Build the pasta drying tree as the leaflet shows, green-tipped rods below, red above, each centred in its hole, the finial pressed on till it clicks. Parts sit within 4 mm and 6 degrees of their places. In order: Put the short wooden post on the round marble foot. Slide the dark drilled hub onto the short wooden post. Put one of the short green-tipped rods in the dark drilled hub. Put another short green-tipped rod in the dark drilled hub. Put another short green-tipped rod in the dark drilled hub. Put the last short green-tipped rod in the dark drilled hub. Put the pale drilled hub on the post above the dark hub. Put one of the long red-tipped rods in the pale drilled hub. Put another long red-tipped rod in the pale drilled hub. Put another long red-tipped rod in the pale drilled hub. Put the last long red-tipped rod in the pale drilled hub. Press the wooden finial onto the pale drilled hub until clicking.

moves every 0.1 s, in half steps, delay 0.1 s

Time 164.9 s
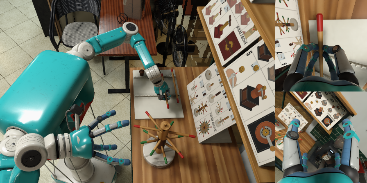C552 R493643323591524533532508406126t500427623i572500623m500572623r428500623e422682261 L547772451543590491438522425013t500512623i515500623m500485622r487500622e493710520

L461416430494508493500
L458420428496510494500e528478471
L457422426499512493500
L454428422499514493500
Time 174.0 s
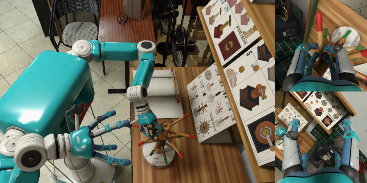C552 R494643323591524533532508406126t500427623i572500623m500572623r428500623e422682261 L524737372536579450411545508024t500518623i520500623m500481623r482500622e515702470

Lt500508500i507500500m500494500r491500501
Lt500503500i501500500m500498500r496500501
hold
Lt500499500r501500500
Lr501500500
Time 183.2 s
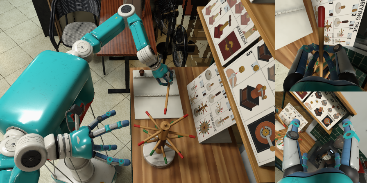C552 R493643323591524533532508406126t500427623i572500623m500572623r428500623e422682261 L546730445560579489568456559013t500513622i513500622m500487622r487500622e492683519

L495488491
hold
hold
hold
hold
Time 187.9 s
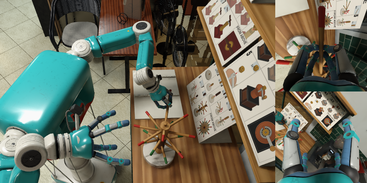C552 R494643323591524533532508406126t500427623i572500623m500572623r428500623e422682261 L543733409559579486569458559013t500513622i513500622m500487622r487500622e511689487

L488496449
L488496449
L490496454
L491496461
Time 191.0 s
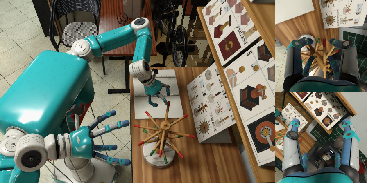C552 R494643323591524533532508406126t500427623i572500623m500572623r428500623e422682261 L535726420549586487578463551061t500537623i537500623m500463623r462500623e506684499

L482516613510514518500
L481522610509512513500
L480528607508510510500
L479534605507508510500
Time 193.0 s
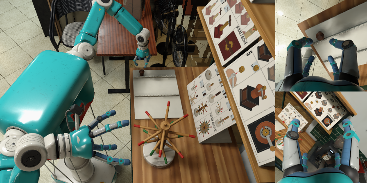C552 R494643323591524533532508406126t500427623i572500623m500572623r428500623e422682261 L513771521501600499590500545061t500537623i537500623m500463623r462500623e455675538

hold
L500498500
L500502500t500497500i496500500m500504500r504500500
L502518501t500496500i495500500
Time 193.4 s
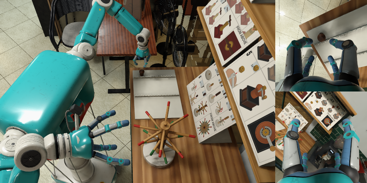C552 R493643323591524533532508406126t500427623i572500623m500572623r428500623e422682261 L513771521501600500590500545060t500537623i537500623m500463623r463500623e455676538

L504536500t500496500m500504500r505500500
L504552502t500498500m500503500
L502558501t500493499i490500498m500511498r511500498
L500558500t500498500i497500500m500503500r503500500
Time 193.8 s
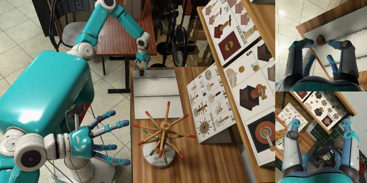C552 R493643323591524533532508406126t500427623i572500623m500572623r428500623e422682261 L514782522500600500590500545049t500532623i531500623m500469622r469500623e461681538

L498556499t500492498i489500497m500510497r511500497
L500548500t500502501i504500501m500496501r496500501
L500536500
L500518500
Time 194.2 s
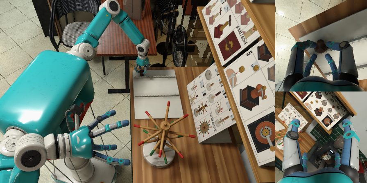C552 R493643323591524533532508406126t500427623i572500623m500572623r428500623e422682261 L514792521500600500590500545045t500530623i529500623m500471622r471500622e465687538

L497504501
hold
hold
L499498502t500495500i496500500m500504500r504500500
Li495500500r505500500
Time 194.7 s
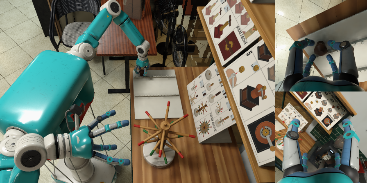C552 R493643323591524533532508406126t500427623i572500623m500572623r428500623e422682261 L514793521500600500590500545049t500531623i532500623m500469623r469500623e465687538

L497498501t500495500i495500500m500504500
Lt500495500i495500500m500504500r505500500
Lt500495500i495500500m500504500r505500500
Lt500495500i495500500m500504500r505500500
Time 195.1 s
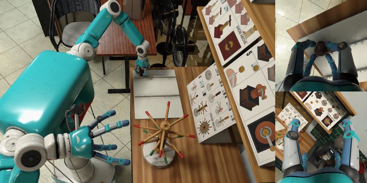C552 R493643323591524533532508406126t500427623i572500623m500572623r428500623e422682261 L513793522501600500590500545037t500524623i526500623m500473623r474500623e465687538

Lt500495500i495500500m500504500r505500500
Lt500499500i499500500m500502500r501500500
Lt500493497i491500496m500509497r509500496
Lt500487493i481500491m500518492r518500491
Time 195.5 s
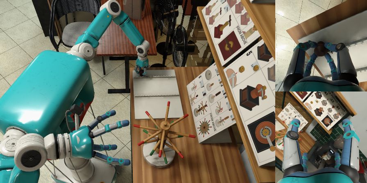C552 R493643323591524533532508406126t500427623i572500623m500572623r428500623e422682261 L514793522501600500590500545033t500522624i523500624m500475623r477500624e465687538

Lt500482491i475500487m500524488r524500487
hold
Lt500484492i477500488m500523488
hold
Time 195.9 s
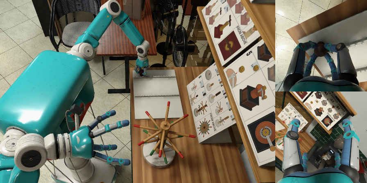C552 R493643323591524533532508406126t500427623i572500623m500572623r428500623e422682261 L513793522501600500590500545030t500520623i522500623m500477622r478500622e465687538

hold
L499478502
L498458499502500501500
L500450489503502499500
L504452476505506498500
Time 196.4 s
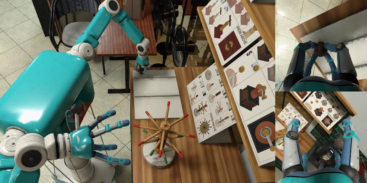C552 R493643323591524533532508406126t500427623i572500623m500572623r428500623e422682261 L514787521501600501590499544030t500520623i522500623m500477622r478500622e463684538

L511452450511514494500
L517452424518520490500
L517450409518524490500
L517448404516526490500e537510486
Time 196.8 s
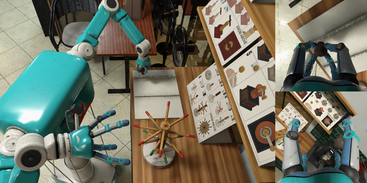C552 R493643323591524533532508406126t500427623i572500623m500572623r428500623e422682261 L517777506507599511595490531030t500520623i522500623m500477622r479500622e465683537

L517448404513526491500
L518446403510526492500
L514448405507526494500
L512446405505526494500
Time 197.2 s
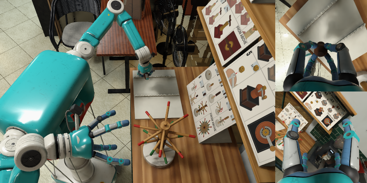C552 R493643323591524533532508406126t500427623i572500623m500572623r428500623e422682261 L521766486516597516598482511030t500520623i522500623m500477622r479500622e474686533

L512446405502526495500
L512446405500526496500
L512446405497526497500
L512446406497526497500e556498453
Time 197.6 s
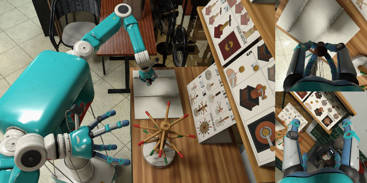C552 R493643323591524533532508406126t500427623i572500623m500572623r428500623e422682261 L523755465523597513597478492030t500520623i522500623m500477622r479500622e487688525

L510444406496526498500e555490446
L510444406495524498500e552490442
L509446407494522499500e549492441
L509446407493524501500e546496442
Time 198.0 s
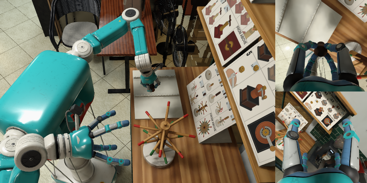C552 R493643323591524533532508406126t500427623i572500623m500572623r428500623e422682261 L526743445526597505594476475030t500520623i522500623m500477622r479500622e498686513

L510444406493522501500e544494436
L510444406493520501500e541488429
L510444406494520504500e536484424
L510444406496520505500
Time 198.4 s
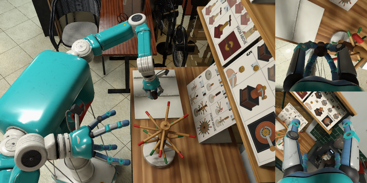C552 R493643323591524533532508406126t500427623i572500623m500572623r428500623e422682261 L528732424524597497589477462030t500520623i522500623m500477622r479500622e507684498

L510444406497518507500
L511444404498516510500
L512446405500514511500
L512446405502512514500
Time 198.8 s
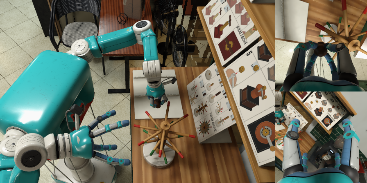C552 R494643323591524533532508406126t500427623i572500623m500572623r428500623e422682261 L530721403516598493586483451030t500520623i522500623m500477622r479500622e512680478

L512446405506510516500
L513446407508508517500
L511454422508506517500
L508464438507504514500
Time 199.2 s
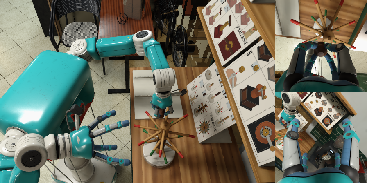C552 R494643323591524533532508406126t500427623i572500623m500572623r428500623e422682261 L533710384503600498584497445030t500520623i522500623m500477622r479500622e511675452

L504480467
L500492491502500501500r522500489
hold
hold
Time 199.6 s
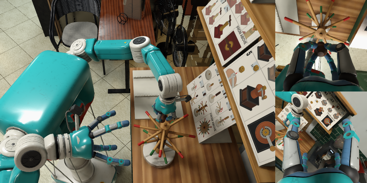C552 R494643323591524533532508406126t500427623i572500623m500572623r428500623e422682261 L533708380500600501583501444030t500520623i522500623m500477622r478500622e509674445

L500498500
L502500501
L504504502
L505506502499498502500
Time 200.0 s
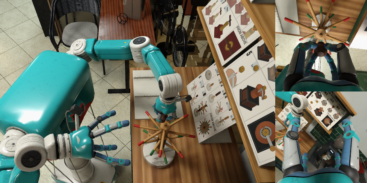C552 R494643323591524533532508406126t500427623i572500623m500572623r428500623e422682261 L534709380500600500583500444030t500520623i522500623m500477622r478500622e509675445

L505508502
L504506502
L504506502
L505506502
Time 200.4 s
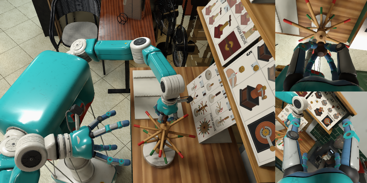C552 R494643323591524533532508406126t500427623i572500623m500572623r428500623e422682261 L535711380499600500584501445030t500520623i522500623m500477622r478500622e509676445

L505506502499500502500
L505506502
L504506502
L504506502
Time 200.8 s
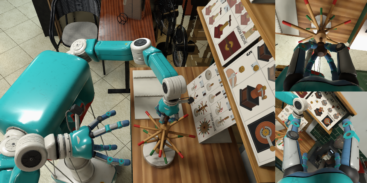C552 R494643323591524533532508406126t500427623i572500623m500572623r428500623e422682261 L537713380498600500584502445030t500520623i522500623m500477622r478500622e510677445

L504506502499500502500
L505506502e500500504
L504506502
L503504503
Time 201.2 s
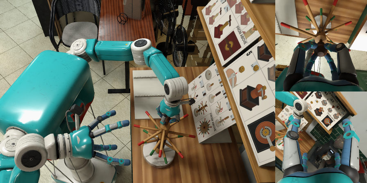C552 R494643323591524533532508406126t500427623i572500623m500572623r428500623e422682261 L538715381497600499584502445030t500520623i522500623m500477622r478500622e510677445

L501508503
L502508501
L500508500
L499508502
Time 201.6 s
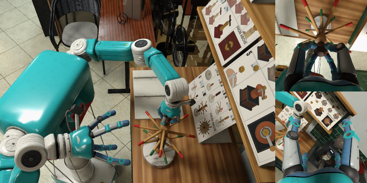C552 R494643323591524533532508406126t500427623i572500623m500572623r428500623e422682261 L539717381497600499584502445030t500520623i522500623m500477622r478500622e510679445

L497508501
L497508501
L497508501
L499508502
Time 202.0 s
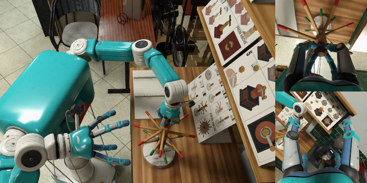C552 R494643323591524533532508406126t500427623i572500623m500572623r428500623e422682261 L539719381497600499584502445030t500520623i522500623m500477622r478500622e511680446

L499508502
L498508499
L498508499
hold
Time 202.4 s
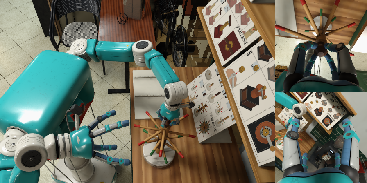C552 R493643323591524533532508406126t500427623i572500623m500572623r428500623e422682261 L539721381497600499584502445030t500520623i522500622m500477622r478500622e511681446

L497504501499500502500
L499504502
hold
L500504500500500500500
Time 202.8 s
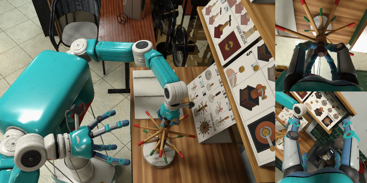C552 R493643323591524533532508406126t500427623i572500623m500572623r428500623e422682261 L539721381497600499584502445030t500520623i522500622m500477622r478500622e511681446

hold
L497508501
L497510501
L499514502
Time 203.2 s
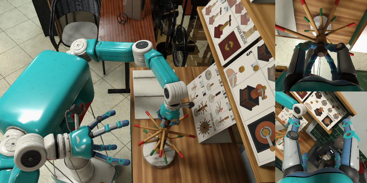C552 R493643323591524533532508406126t500427623i572500623m500572623r428500623e422682261 L538721381497600499584501445030t500520623i521500622m500477622r478500622e511681447

L500516500
L500520500
L500522500
L500524500
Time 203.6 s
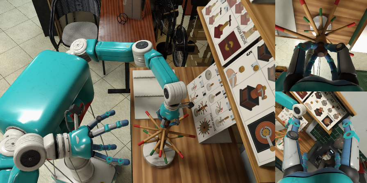C552 R493643323591524533532508406126t500427623i572500623m500572623r428500623e422682261 L538722381498600498584501445029t500520623i521500622m500477622r478500622e511682447

L501528503
hold
L502526501
L502520501
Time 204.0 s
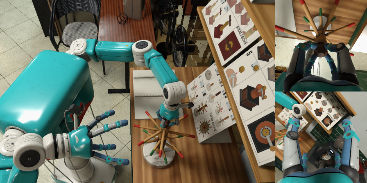C552 R493643323591524533532508406126t500427623i572500623m500572623r428500623e422682261 L538722381498600498584501445029t500520622i521500622m500477622r479500622e511682447

L502512501
L501506503
L499500502
hold
